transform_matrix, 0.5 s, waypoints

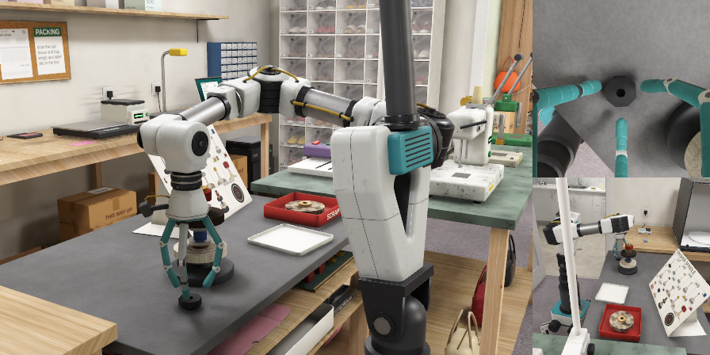R 366 185 46, 0 0 -100, 57 -82 0, 55, tips 0 -34 200, 29 17 199, -29 17 199. Base. Camera -404 931 519, 60 -77 -23, -79 -61 0
matrix: 0.823 0.568 0.002 0.366 0.568 -0.823 -0.001 0.185 0.002 0.002 -1.000 0.046; gripper: 0.055; thumb: 0.000 -0.034 0.200; index: 0.029 0.017 0.199; middle: -0.029 0.017 0.199
base: 0.000 0.000 0.000

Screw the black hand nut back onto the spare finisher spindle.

matrix: 0.823 0.568 0.003 0.367 0.568 -0.823 0.002 0.185 0.004 0.001 -1.000 0.016; thumb: 0.000 -0.034 0.199; middle: -0.030 0.017 0.200
